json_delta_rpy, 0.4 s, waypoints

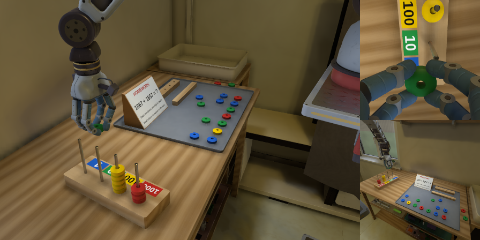R 716 400 202, 0 -1 -100, -2 100 -1, 9, tips 19 -11 146, 18 14 145, -18 12 145, -18 -11 146. Base. Camera 178 822 587, 48 -73 -49, -83 -55 1

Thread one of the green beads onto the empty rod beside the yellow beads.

{"arm": {"position": {"x": 1.4, "y": 23.6, "z": 3.7}, "rotation": {"roll": 0.3, "pitch": 0.1, "yaw": -0.1}, "grip": 0.00, "thumb": {"thumb_x": -0.6, "thumb_y": 7.6, "thumb_z": -3.8}, "index": {"index_x": 0.0, "index_y": -13.5, "index_z": -5.6}, "middle": {"middle_x": 0.0, "middle_y": -14.0, "middle_z": -5.9}, "ring": {"ring_x": 0.0, "ring_y": 14.5, "ring_z": -6.8}}, "base": {"forward": 0.3, "left": 0.1, "turn_left": 0.0}}
